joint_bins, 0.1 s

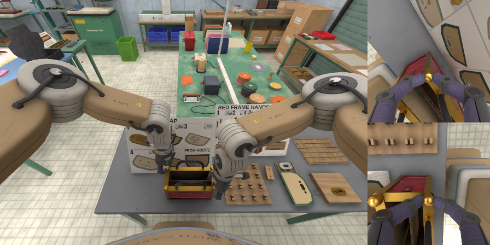R joints 87 9 -117 113 -66 -13 16, 269 -122 157, 0 0 -100, -100 6 0, 11, tips 0 -15 145, 0 12 146. L joints 92 -4 -122 86 -58 4 -29, 353 69 161, 0 0 -100, 87 -49 0, 9, tips 0 13 144, 0 -13 145. Torso joints 663. Base. Head 0 48. Camera 95 -1 731, 67 0 -74, 0 -100 0

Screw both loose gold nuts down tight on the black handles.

126 128 131 127 125 129 148 0 128 129 128 128 127 128 128 128 128 128 128 128 128 0 128 128 128 128 128 128 128 128 128 128 128 128
